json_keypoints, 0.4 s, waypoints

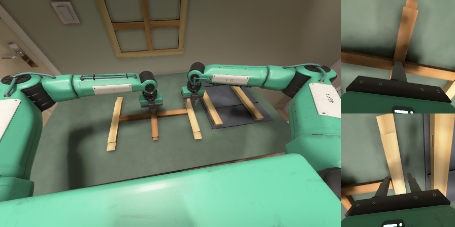R 553 -192 842, 0 0 -100, -2 -100 0, 50. L 537 26 830, 0 0 -100, 1 -100 0, 0. Base. Head -9 53. Camera 124 -11 1343, 60 -9 -80, -15 -99 0
{"right": {"points": [552.8, -191.9, 961.5, 553.8, -156.8, 841.5, 552.6, -227.2, 841.6]}, "left": {"points": [537.0, 25.7, 949.9, 537.2, 15.5, 829.9, 537.1, 35.5, 829.8]}, "base": [0.0, 0.0, 0.000], "head": [-0.149, 0.920]}

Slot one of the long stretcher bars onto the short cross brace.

{"right": {"points": [541.8, -263.8, 988.3, 541.5, -228.4, 868.4, 540.8, -298.9, 868.3]}, "left": {"points": [538.0, 26.0, 930.1, 537.4, 16.0, 810.1, 537.2, 36.1, 810.1]}}
